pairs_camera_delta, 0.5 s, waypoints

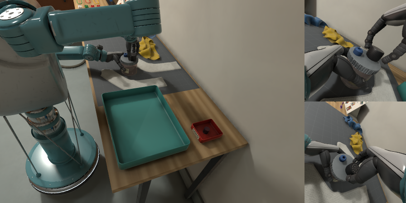R -108 -250 918, -11 71 69, 32 -64 70, 49, tips 15 15 124, 21 79 126, 4 79 125. L -134 -209 982, 77 64 2, -48 58 -66, 87, tips 16 7 124, 22 -94 125, 5 -95 126. Base. Camera 600, 11 -70 -70

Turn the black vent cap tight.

R: position x=+2 y=+0 z=+1 rotation rx=+3.8 ry=-21.9 rz=-21.5 grip=+1 thumb thumb_x=-1 thumb_y=+0 thumb_z=+0 index index_x=+0 index_y=+0 index_z=+0 | L: position x=+0 y=+1 z=+2 grip=-15 thumb thumb_x=-2 thumb_y=-32 thumb_z=+3 index index_x=-1 index_y=+28 index_z=-1 middle middle_x=+0 middle_y=+15 middle_z=-1 | base forward=+0 left=+0 turn_left=+0.0
